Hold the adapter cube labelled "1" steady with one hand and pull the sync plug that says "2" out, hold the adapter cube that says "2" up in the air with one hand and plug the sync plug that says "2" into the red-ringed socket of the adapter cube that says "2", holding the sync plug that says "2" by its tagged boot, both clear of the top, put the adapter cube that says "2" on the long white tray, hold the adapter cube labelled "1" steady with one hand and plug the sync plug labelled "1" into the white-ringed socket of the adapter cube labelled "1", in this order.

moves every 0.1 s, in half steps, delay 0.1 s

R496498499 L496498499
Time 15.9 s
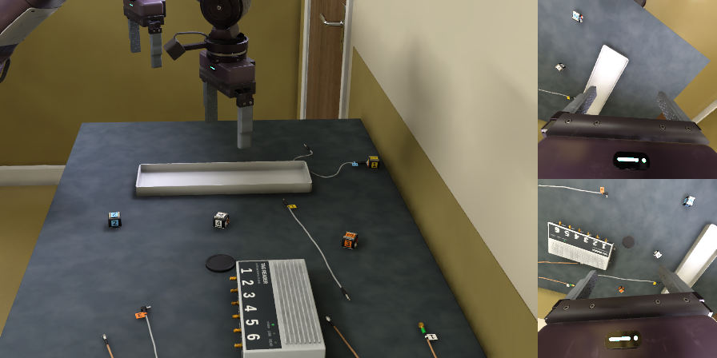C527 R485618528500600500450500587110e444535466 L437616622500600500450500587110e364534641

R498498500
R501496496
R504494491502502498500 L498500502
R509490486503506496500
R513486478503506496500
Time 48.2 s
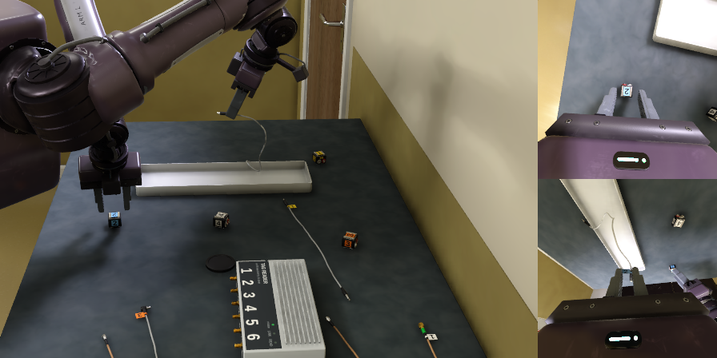C527 R483635595461590520481513403017e493553504 L427674561492593536598500521038e406554578

L493536503e506536509
L496522501e505528503
L498510500500500500500
hold
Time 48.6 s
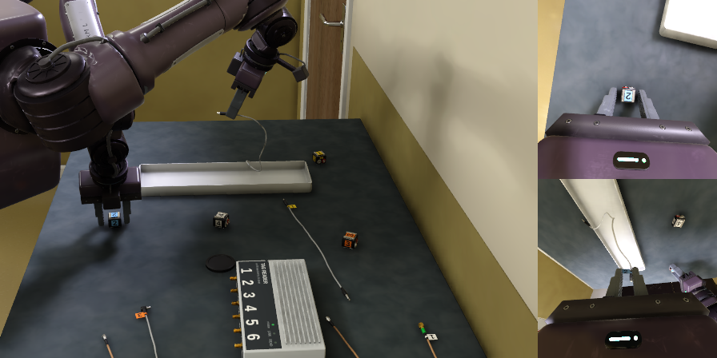C527 R483635595461590520481513403017e493553504 L427681562492593536598500521038e408560579

hold
hold
L498498500500500500462
hold
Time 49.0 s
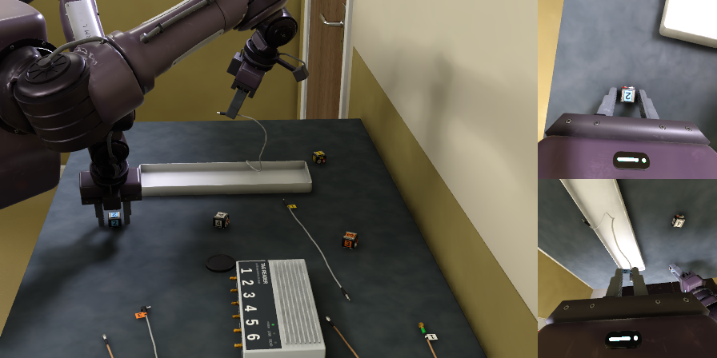C527 R483635595461590520481513403017e493553504 L427681562492593536598500521038e409561579

hold
hold
hold
hold
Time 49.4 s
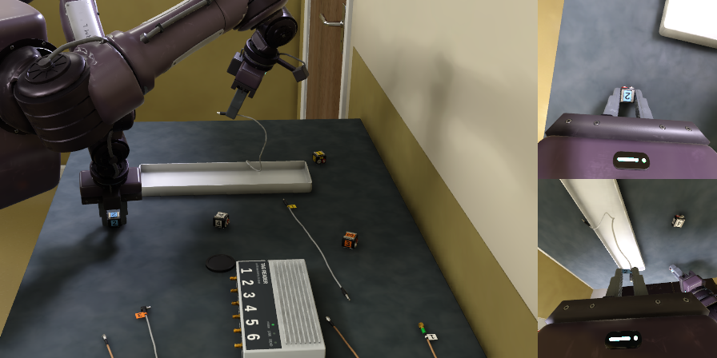C527 R483635595461590520481513403017e493553504 L427681562492593536598501521024e409560579

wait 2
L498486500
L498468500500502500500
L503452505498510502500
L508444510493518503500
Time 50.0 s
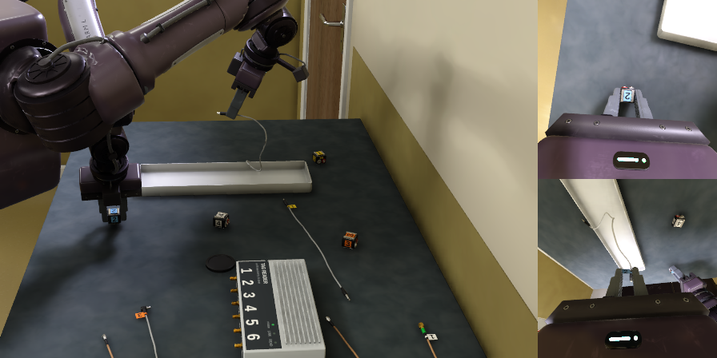C527 R483635595461590520481513403017e493553504 L427678562492593536598500520024e407558579

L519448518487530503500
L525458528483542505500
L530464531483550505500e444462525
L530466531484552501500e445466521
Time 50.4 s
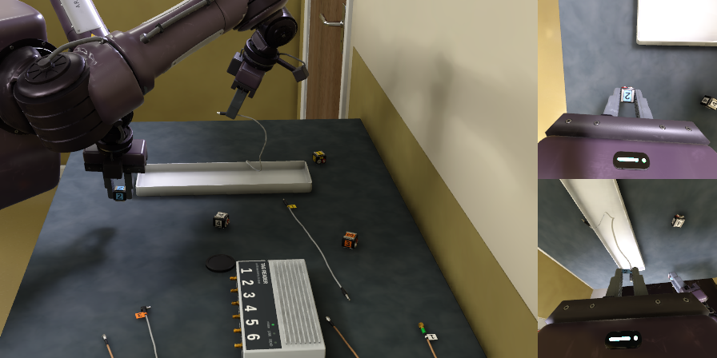C527 R483635595461590520481513403017e493553504 L431667566497596529600504498024e397548584

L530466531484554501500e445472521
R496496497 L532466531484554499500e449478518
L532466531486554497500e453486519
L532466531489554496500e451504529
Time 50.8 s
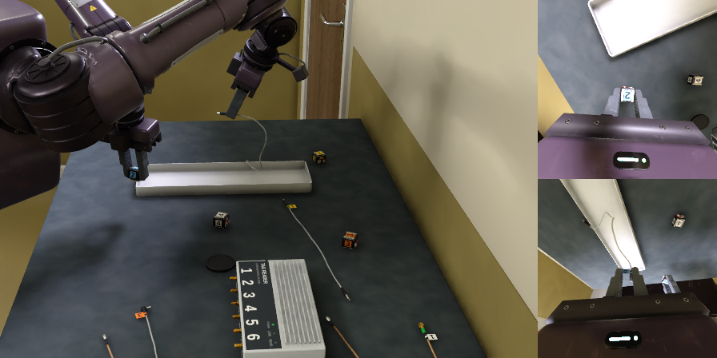C527 R483635595461590520481513403017e493553504 L438660573505599516591502458024e385541588

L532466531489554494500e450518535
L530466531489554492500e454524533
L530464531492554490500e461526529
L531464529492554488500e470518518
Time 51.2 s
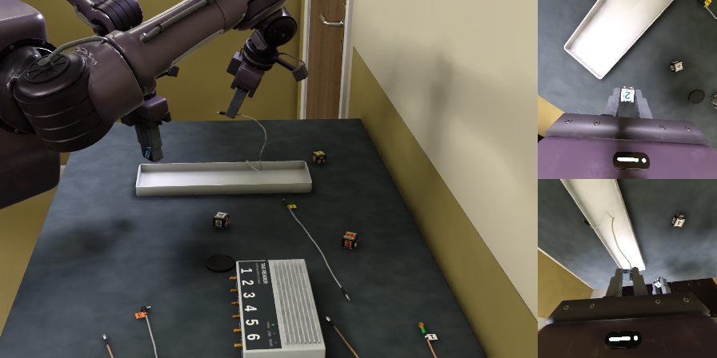C527 R483635595461590520481513403017e493553504 L446652581514599503567493426024e374543594

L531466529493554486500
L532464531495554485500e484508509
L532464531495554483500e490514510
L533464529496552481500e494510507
